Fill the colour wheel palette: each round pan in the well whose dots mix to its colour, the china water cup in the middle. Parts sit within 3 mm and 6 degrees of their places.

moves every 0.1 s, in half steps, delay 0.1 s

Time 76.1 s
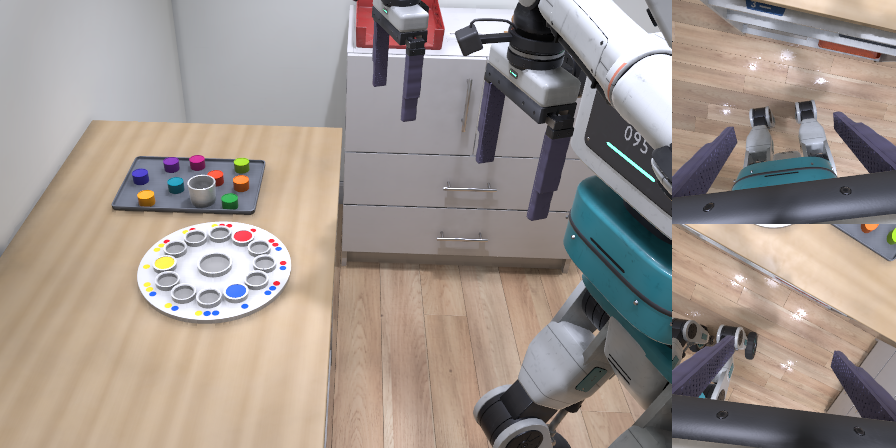C536 R532639528500600500470500595128e583586581 L564626443500600500470500595128e584573372

hold
B502500495
B508500483
B517500468
R499502502 B524499453
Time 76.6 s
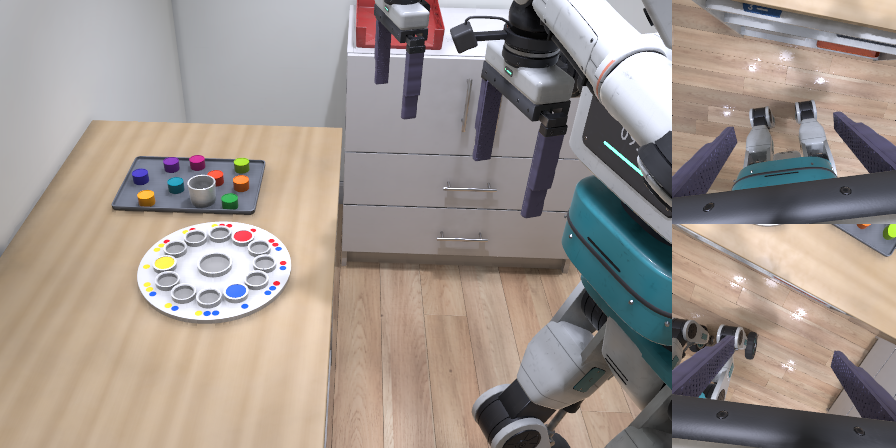C536 R532638530500600500472500596128e585586581 L562626444500600500472500596128e581573373

B529498442
L499500502 B533498435
R500500502 B534498433
B533498434
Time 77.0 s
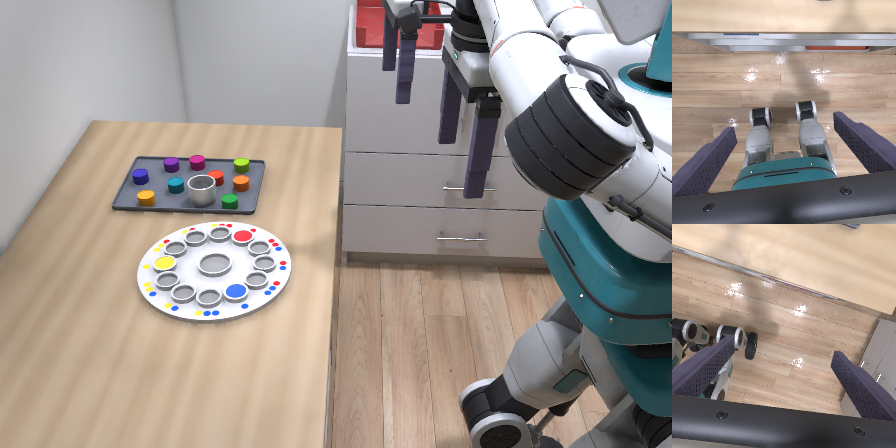C536 R534639547500600500491500600128e594587586 L547626457500600500491500600128e555573381

B530498440
L502500501 B525499450
B518499463
B510500478
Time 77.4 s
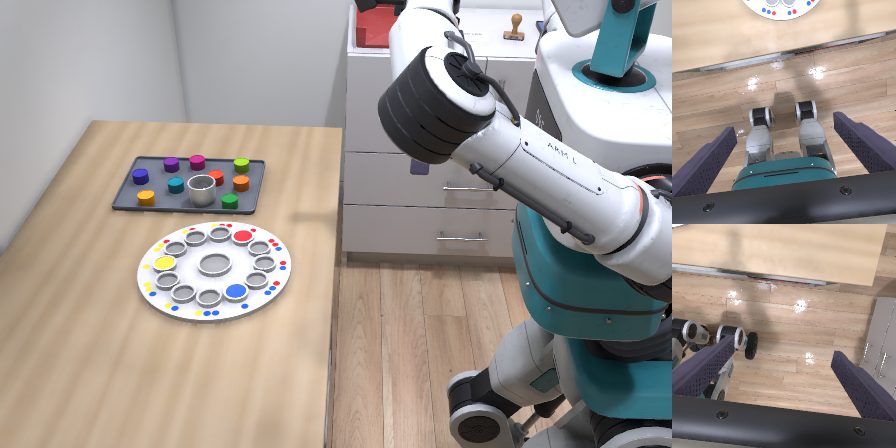C536 R538639561500600500508500600128e605587589 L535627470500600500508500600128e529573395

R501498498 B503500495
R499498496 L501498498 B502500510
B506500523
B512500536
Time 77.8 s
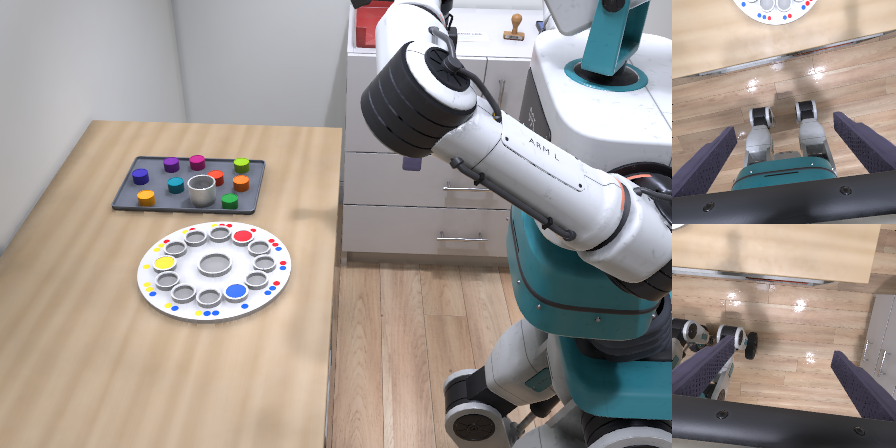C536 R537638561500600500509500600128e606586589 L534626470500600500508500600128e525573398

R496502499 L498502499 B516501547
B519501556
L499500496 B521501564
B522501570
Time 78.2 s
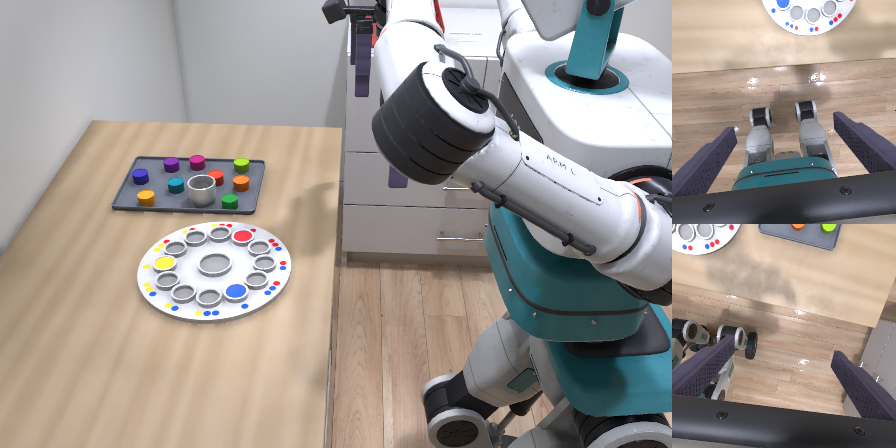C536 R514638548500600500493500600128e581586588 L525626458500600500493500600128e527573386

B523502573
R500500498 B524502574
B523502573
B522501569
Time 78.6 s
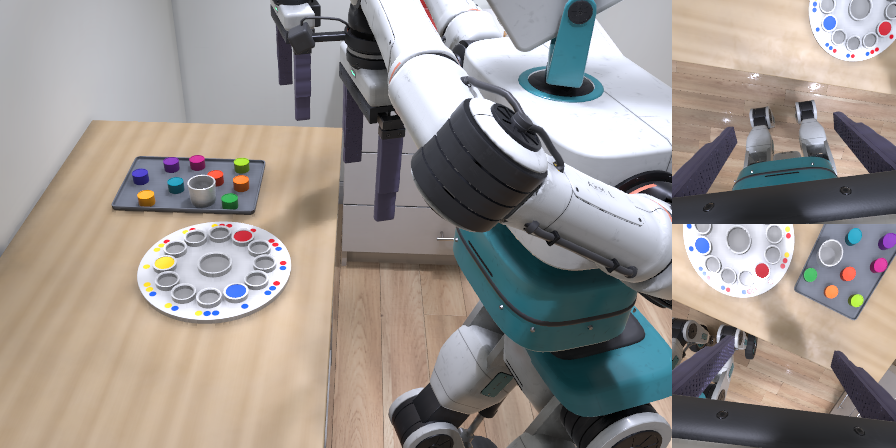C536 R485639524500600500471500596128e542586578 L516626439500600500471500596128e534573370

B520501562
B517501554
B513501544
B510500533
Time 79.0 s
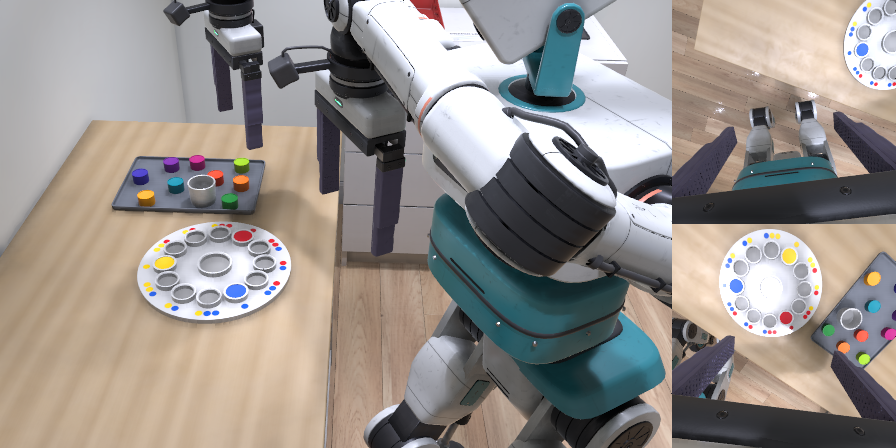C536 R466639501500600500454500589128e511585563 L512626422500600500454500589128e543573357

R501500504 B506500520
L499500502
hold
R502498501
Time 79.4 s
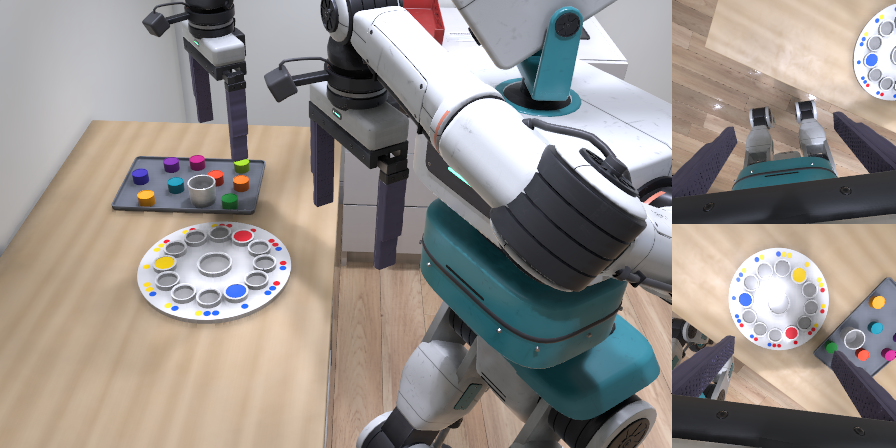C536 R462639494500600500450500586128e501586556 L512626418500600500449500586128e547573353

hold
L500500500
hold
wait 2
R495504512
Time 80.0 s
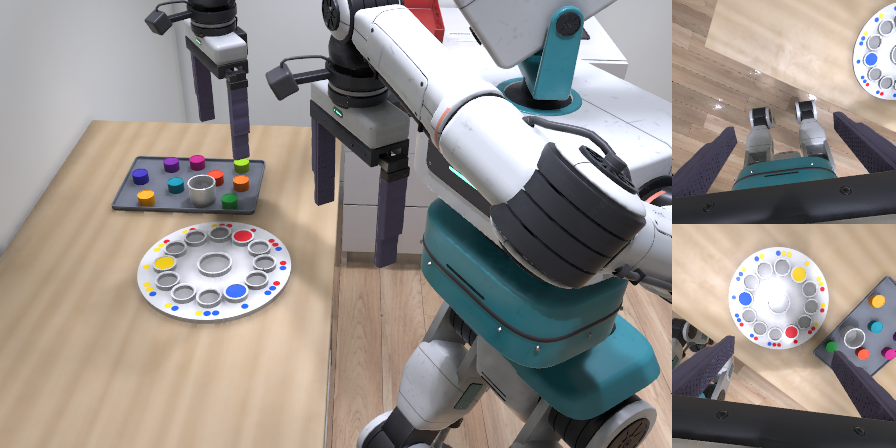C536 R462638494500600500450500586128e501586557 L512626418500600500450500586128e547573353

R488508528500502500460
R480514552500510500460e506550523
R472520571500518500460e517550527
R469522575500522500460e528528524
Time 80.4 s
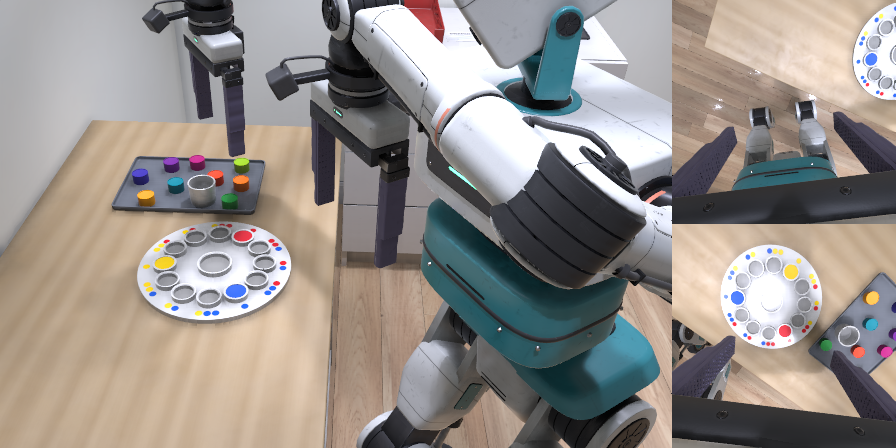C536 R460640501500600500453500588116e502593560 L512626418500600500450500586128e547573353

R469524575502524500460e542488519
R468526582502526501467e547470515
R466530590502528501500e542474513
R463534593502530500500
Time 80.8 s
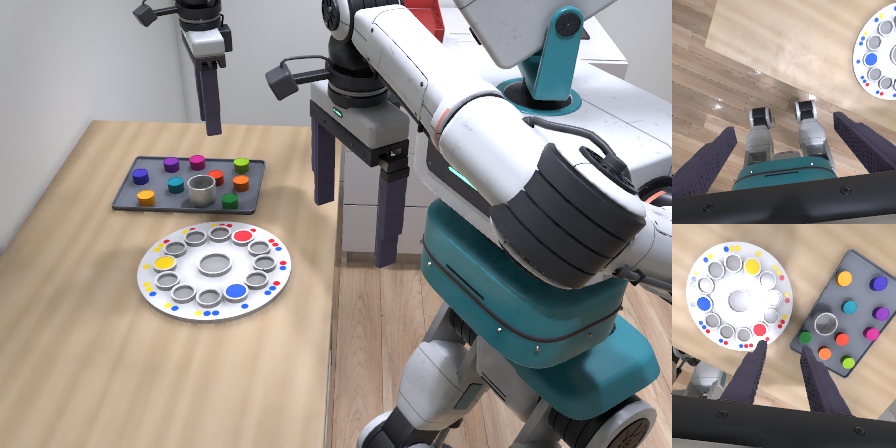C536 R453646517500600499469501595042e510594564 L512626418500600500450500586128e547573353

R463538593502532500500
R462540589502532501500e512504505
R464542589502530501500e503510503
R463550587500530502500
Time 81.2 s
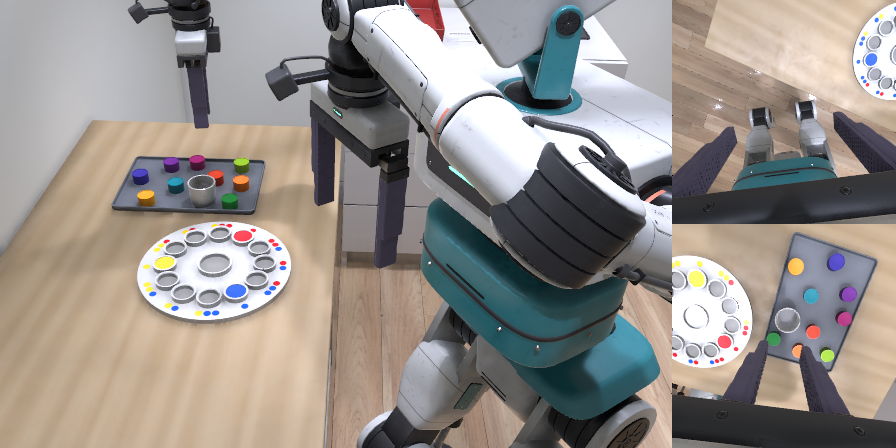C536 R445654538501600500492501600042e514592566 L512626418500600500450500586128e547573353

R464556583500530502500
R467560578502530501500
R470570571502532501500
R473578558502532501500
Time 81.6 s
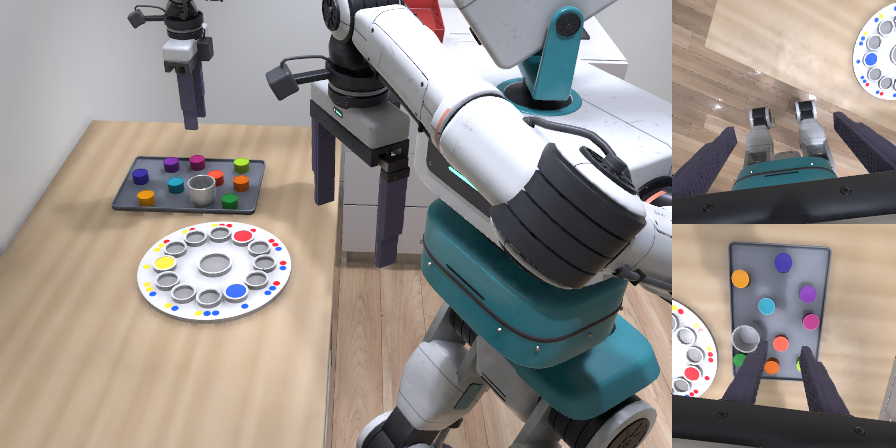C536 R438666556501600499515501599042e512595566 L512626418500600500450500586128e547573353

R479580542502530501500
R488568526500526500500
R495548512500520500500
R499528502502512501500
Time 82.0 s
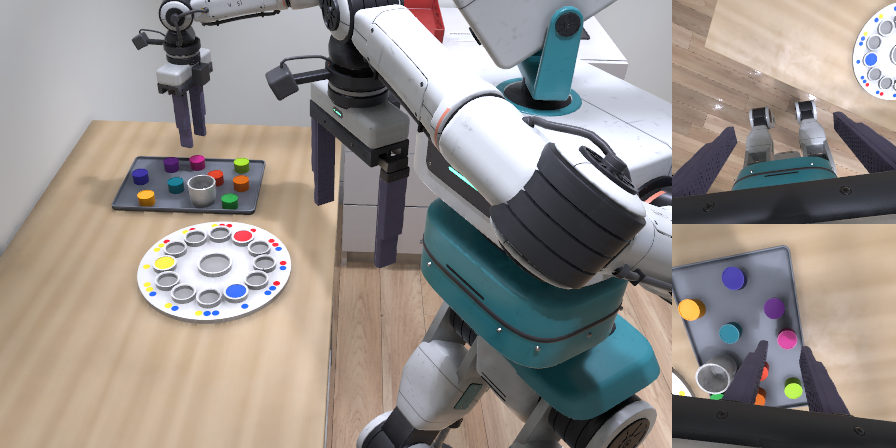C536 R434682566501600499537500593042e507601565 L512626418500600500450500586128e547573353

hold
hold
hold
hold
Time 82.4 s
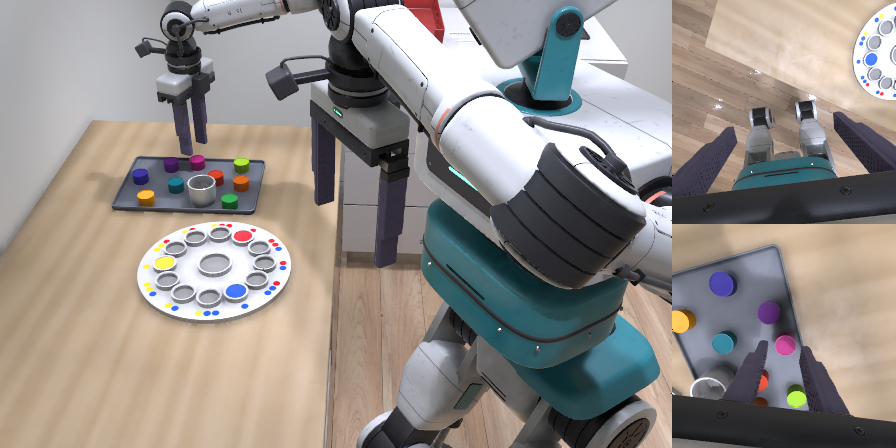C536 R434686567500600500542500591042e507601565 L512626418500600500450500586128e547573353

R500520502
R503538503
R502540501
R500532500
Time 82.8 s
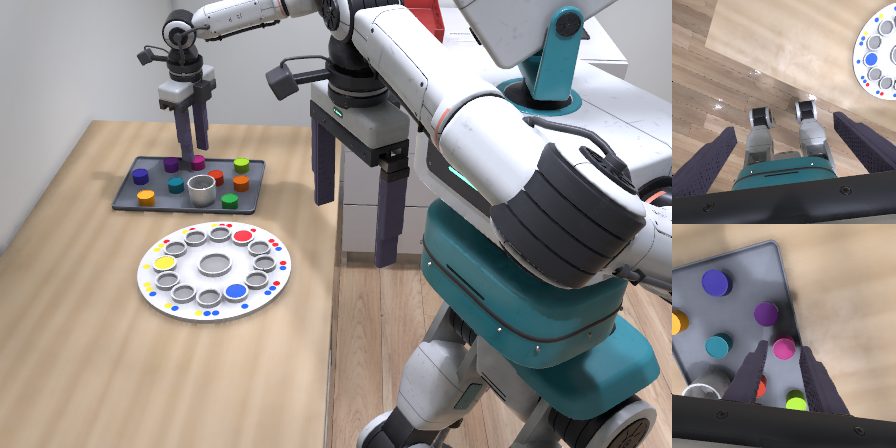C536 R434691567500600500542500591042e506602565 L512626418500600500450500586128e547573353

R500520500
R500508502500500500460
R500502502500500500460
R500502500500500500460
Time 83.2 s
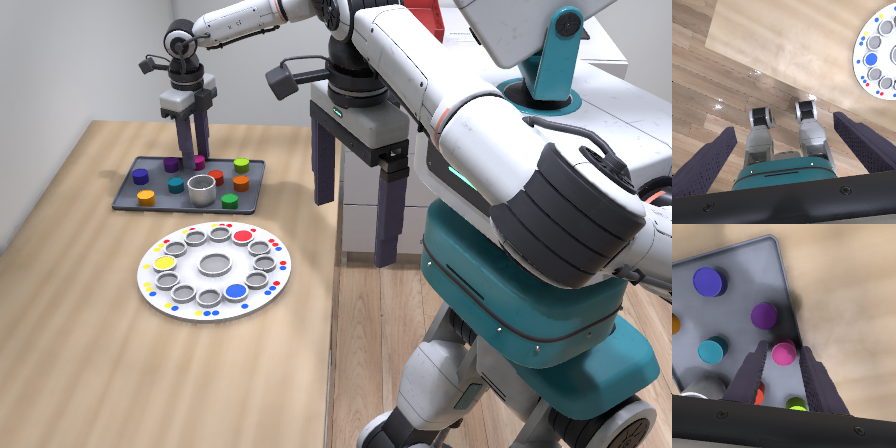C536 R434695567500600500542500591042e505604564 L512626418500600500450500586128e547573353

hold
hold
R500500500500500500469
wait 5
R500488500
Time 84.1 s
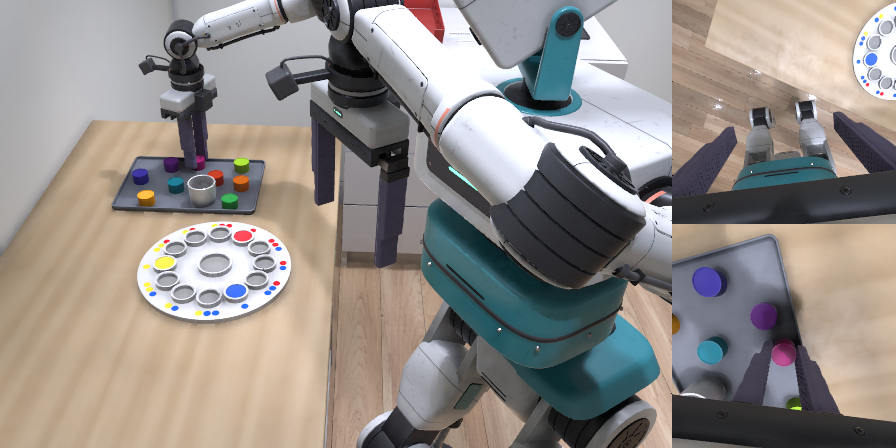C536 R434695567500600500542500591030e505604564 L512626418500600500450500586128e547573353

R501474498
R507456486
R516446472
R531452447
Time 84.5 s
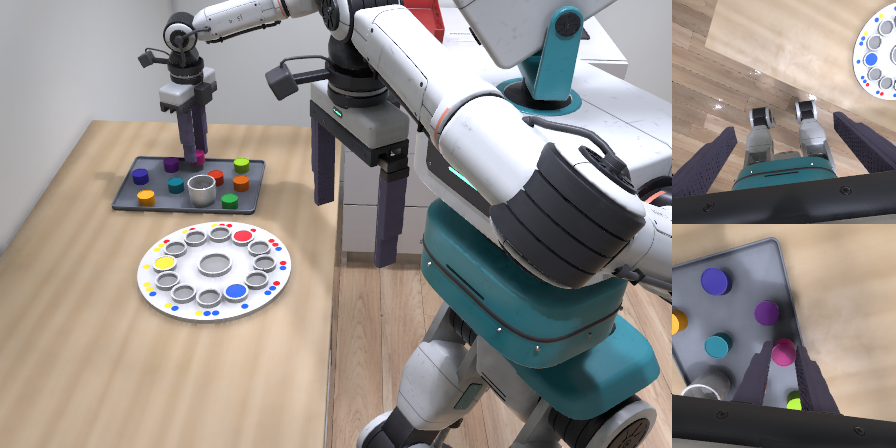C536 R435690566500600500542500591030e507601565 L512626418500600500450500586128e547573353

R543466424
R549480414
R548488410e523478503
R550496410e517486502
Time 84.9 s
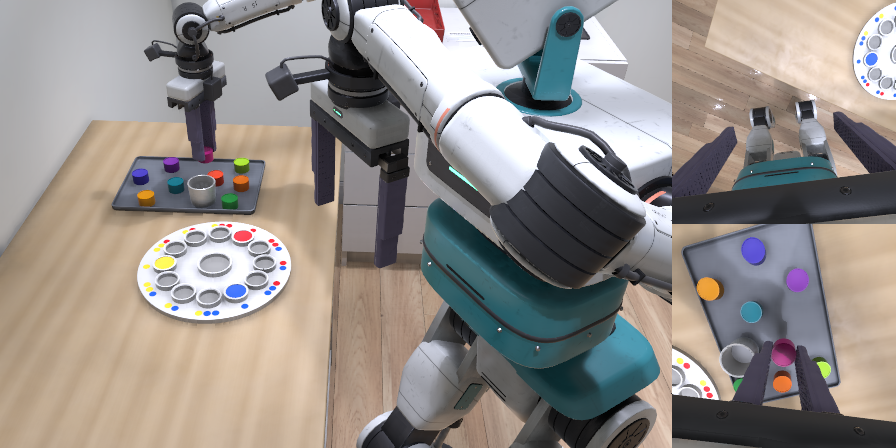C536 R442682554500600501542499591030e514593565 L512626418500600500450500586128e547573353

R550500410e511492502
R550500410
R550500410
R550502410
